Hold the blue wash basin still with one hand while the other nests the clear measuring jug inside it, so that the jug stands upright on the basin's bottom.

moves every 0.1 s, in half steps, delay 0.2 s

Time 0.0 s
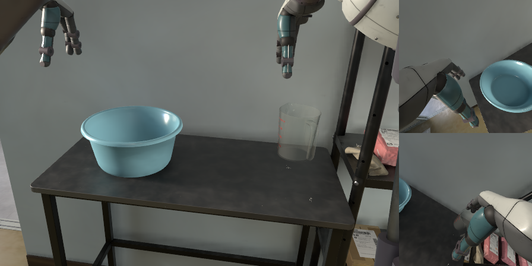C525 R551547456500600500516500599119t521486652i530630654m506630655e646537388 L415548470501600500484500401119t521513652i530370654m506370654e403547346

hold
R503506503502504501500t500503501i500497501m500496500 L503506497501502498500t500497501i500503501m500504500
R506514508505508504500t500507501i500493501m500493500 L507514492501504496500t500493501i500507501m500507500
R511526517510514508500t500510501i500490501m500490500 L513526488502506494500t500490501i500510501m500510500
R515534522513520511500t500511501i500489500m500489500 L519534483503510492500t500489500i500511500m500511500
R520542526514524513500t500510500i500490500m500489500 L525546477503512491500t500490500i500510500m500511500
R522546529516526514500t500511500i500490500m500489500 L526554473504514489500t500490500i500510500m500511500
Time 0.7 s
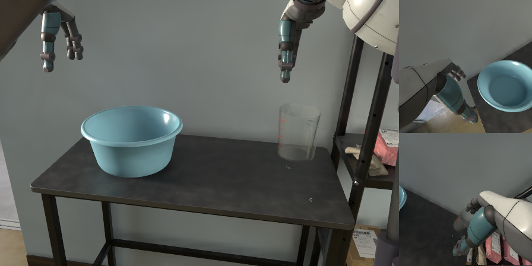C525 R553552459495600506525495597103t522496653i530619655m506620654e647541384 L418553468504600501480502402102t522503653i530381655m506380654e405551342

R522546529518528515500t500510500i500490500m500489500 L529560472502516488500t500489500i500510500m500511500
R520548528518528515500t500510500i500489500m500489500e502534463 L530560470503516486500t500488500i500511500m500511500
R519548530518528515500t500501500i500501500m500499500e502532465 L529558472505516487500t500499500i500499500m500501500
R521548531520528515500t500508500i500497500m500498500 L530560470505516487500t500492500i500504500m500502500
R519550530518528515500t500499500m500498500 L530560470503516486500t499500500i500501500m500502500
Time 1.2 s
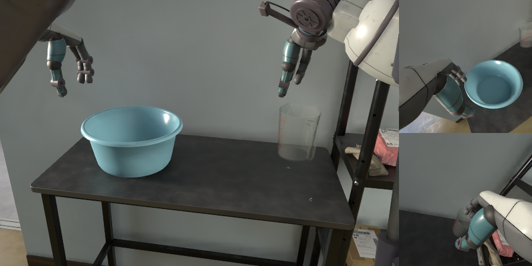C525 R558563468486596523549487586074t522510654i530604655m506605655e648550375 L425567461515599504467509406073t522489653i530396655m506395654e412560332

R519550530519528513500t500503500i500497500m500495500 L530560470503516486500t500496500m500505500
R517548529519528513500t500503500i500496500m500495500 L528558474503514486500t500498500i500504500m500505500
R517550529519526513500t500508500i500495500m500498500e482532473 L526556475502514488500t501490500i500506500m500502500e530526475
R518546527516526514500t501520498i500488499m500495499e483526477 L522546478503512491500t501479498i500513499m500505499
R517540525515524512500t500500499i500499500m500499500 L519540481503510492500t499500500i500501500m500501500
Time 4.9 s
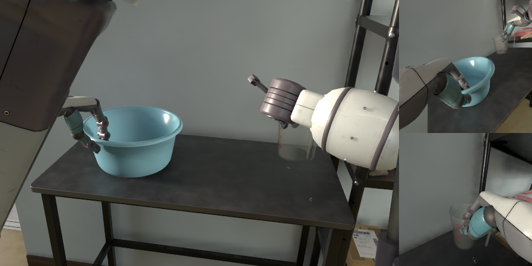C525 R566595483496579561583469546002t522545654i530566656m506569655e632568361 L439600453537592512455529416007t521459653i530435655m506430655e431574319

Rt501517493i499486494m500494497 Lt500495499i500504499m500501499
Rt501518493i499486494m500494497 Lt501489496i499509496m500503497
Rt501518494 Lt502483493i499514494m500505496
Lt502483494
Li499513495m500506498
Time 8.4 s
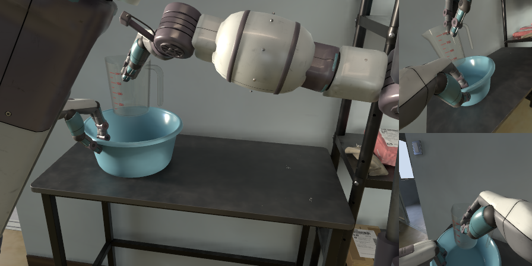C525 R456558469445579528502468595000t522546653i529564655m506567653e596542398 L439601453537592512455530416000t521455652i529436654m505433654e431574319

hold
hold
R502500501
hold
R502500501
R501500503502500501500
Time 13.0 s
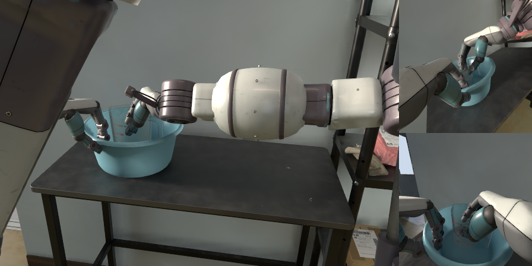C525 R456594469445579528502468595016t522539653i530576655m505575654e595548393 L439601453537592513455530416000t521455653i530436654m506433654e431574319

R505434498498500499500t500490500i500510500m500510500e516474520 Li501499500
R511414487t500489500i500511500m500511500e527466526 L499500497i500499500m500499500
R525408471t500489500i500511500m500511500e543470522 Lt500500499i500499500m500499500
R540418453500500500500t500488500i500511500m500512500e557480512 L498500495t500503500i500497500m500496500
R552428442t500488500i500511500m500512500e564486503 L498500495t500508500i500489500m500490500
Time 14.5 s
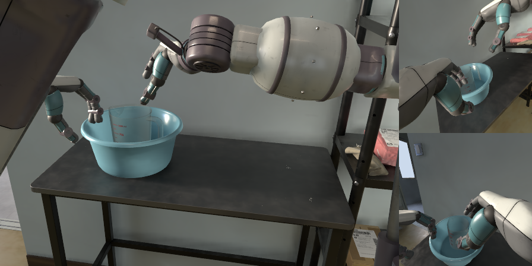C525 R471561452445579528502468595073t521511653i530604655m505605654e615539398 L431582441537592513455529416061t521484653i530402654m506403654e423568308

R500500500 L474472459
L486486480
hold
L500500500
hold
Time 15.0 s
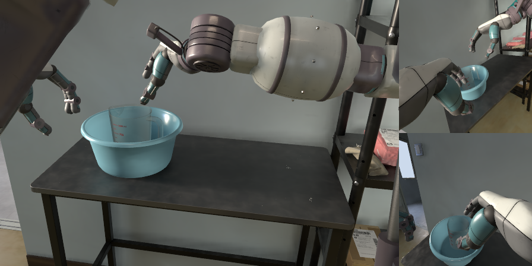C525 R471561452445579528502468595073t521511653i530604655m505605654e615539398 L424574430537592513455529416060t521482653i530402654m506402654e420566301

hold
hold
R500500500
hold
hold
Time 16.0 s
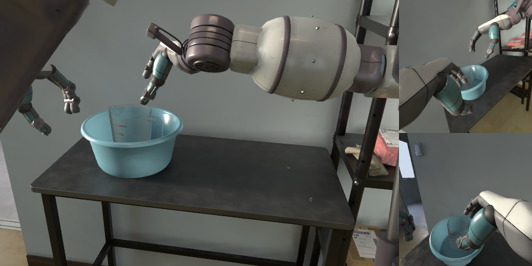C525 R471561452445579528502468595073t521511653i530604655m505605654e615539398 L424574430537592512455529416060t521482653i530402654m506402654e420566301

done
